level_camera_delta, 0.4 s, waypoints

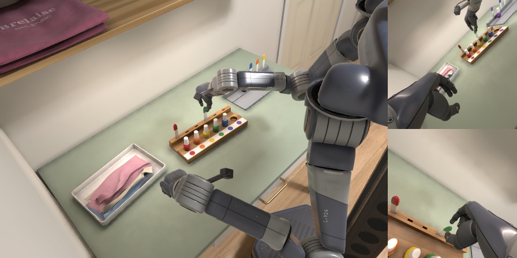R -22 777 913, -5 100 8, -55 -10 83, 11, tips 15 28 124, 15 66 126, 7 43 74, -10 41 65, -21 39 59. L -92 737 474, -4 100 8, 47 9 -88, 21, tips 15 -28 124, 23 -65 125, 6 -65 125, -10 -40 66, -21 -39 59. Base. Camera 895, -6 70 71, 100 8 0

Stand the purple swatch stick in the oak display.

R500482501500500500500t500500500i500500500m500500500r500499501l500500500 L500500500500500500501t500500500i500499500m500499500r500500500l501500499 B500500500
